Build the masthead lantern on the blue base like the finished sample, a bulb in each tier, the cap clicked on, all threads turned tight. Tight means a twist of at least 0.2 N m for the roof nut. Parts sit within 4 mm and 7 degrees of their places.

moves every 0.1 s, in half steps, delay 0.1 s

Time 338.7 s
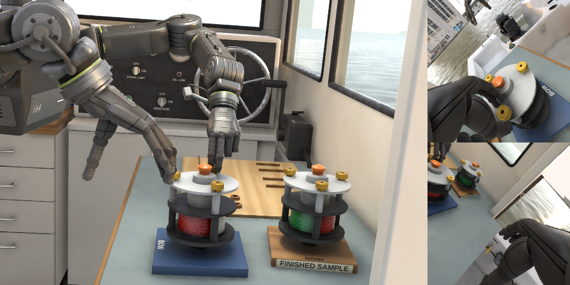C514 R477551410500600501597500523080t513490603i518589604m503590605r489590602l476588586e385532401 L506572509500600500495500600032t513483604i520439605m505439606r492466554l482467549e482511600

L443434543
L424450557
L412466565
L409474568
L415480562e459476567
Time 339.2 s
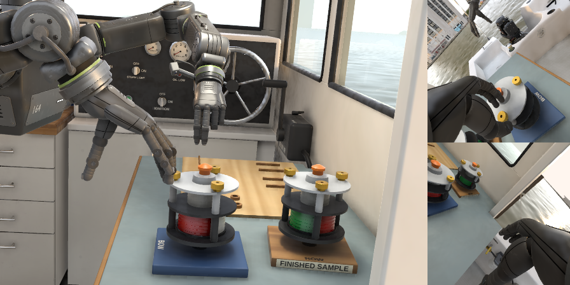C514 R477551410500600501597500523080t513490603i518589604m503590605r489590602l476588586e385532401 L497561516501600500495500600032t513483604i520439605m505439606r492466555l482467550e476503609

L428484552e464480554
L450490536
hold
hold
hold
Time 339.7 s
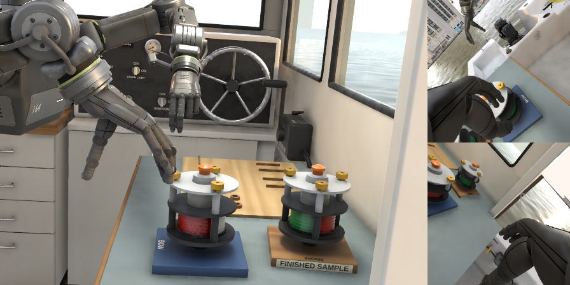C514 R477551410500600501597500523080t513490603i518589604m503590605r489590602l476588586e385532401 L484558524500600500495500600032t513483604i520439605m505439606r492466555l482467550e470499619

hold
hold
Li500500501
Lt500503501i500496502m500498500r500500501
Lt500511502i499487502m500491501r500502510l500501503
Lt500520501i498478500m499481501r498490534l501499522
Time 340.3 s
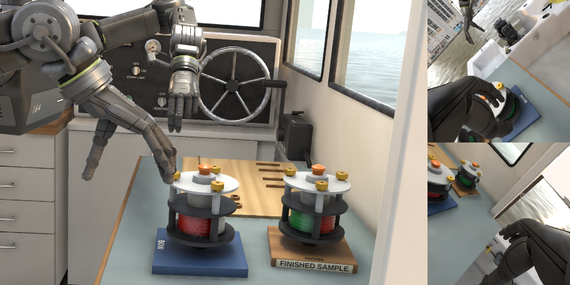C514 R477551410500600501597500523080t513490603i518589604m503590605r489590602l476588586e385532401 L484558525500600500495500600039t513486605i520434607m505436606r492467557l482468550e470499620

Lt500523498i497478498m498476500r497464546l497480539
Lt500518497i498484497m498480499r497444535l493451534
Li499493498r499457516l492449517
Lr500473500l497463498
Lr501489498l501486495
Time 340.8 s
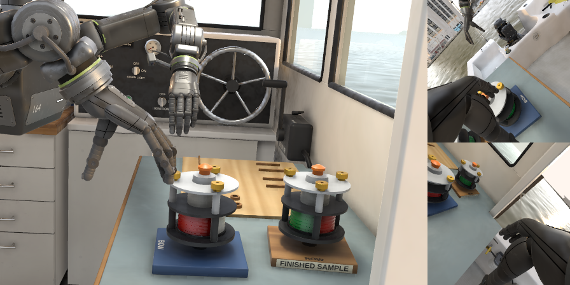C514 R477551410500600501597500523080t513490603i518589604m503590605r489590602l476588586e385532401 L484558525500600500495500600081t513510603i518411604m503411606r489418604l476422590e470499620

Ll501494497
hold
hold
hold
hold
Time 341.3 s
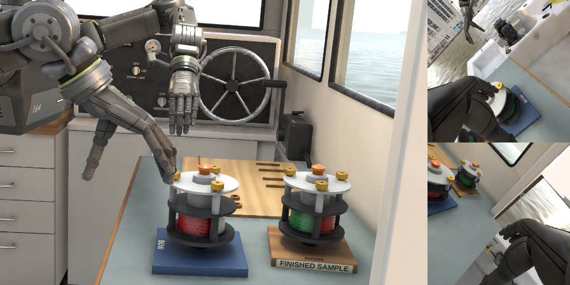C514 R477551410500600501597500523080t513490603i518589604m503590605r489590602l476588586e385532401 L484558525500600500495500600081t513511603i518411604m503411606r490410602l476413586e470499620

hold
hold
hold
hold
hold
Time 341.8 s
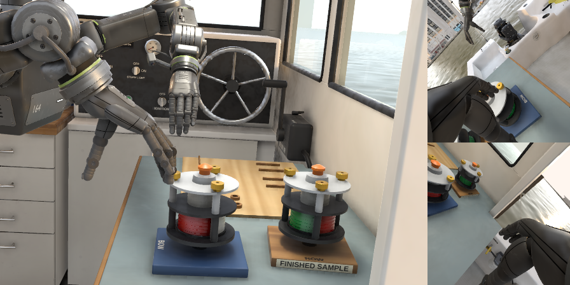C514 R477551410500600501597500523080t513490603i518589604m503590605r489590602l476588586e385532401 L484558525500600500495500600081t513511603i518411604m503411606r490410602l476412586e470499620

hold
hold
hold
hold
hold
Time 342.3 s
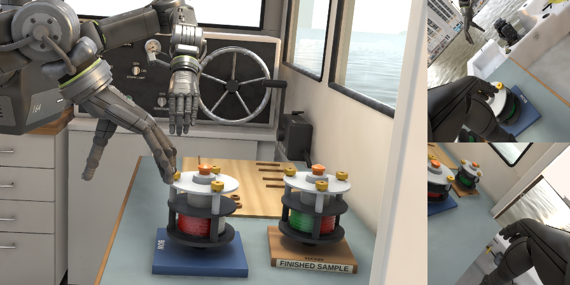C514 R477551410500600501597500523080t513490603i518589604m503590605r489590602l476588586e385532401 L484558525500600500495500600081t513511603i518411604m503411606r490410602l476412586e470499620

done
